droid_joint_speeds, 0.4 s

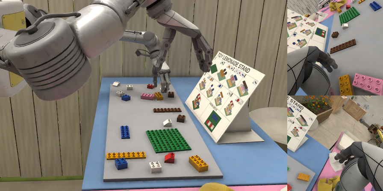R joints 68 68 -34 106 -111 93 -134, 611 -249 350, 0 0 -100, 100 0 0, 104, tips 9 -10 133, 25 112 135, 7 113 135, -11 113 131. L joints 45 69 -46 85 107 -61 -52, 655 416 72, 1 0 -100, -41 91 0, 74, tips 11 -6 134, 25 -95 136, 6 -95 136, -11 -43 71. Torso joints 695. Base. Camera 447 -998 538, 9 94 -34, 100 -8 2

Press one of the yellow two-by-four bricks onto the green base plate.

[0.00, 0.00, 0.00, 0.00, 0.00, 0.00, 0.00, 0.00, 0.000, 0.000, 0.000, 0.000, 0.000, 0.000, 0.000, 0.000, 0.000, 0.000, 0.000, 0.000, 0.09, -0.18, 0.05, -0.39, 0.15, -0.48, -0.71, 0.29, 0.000, 0.000, 0.000, 0.000, 0.000, 0.000, 0.000, 0.000, 0.000, 0.000, 0.000, 0.000, 0.000, 0.000, 0.000, 0.000]
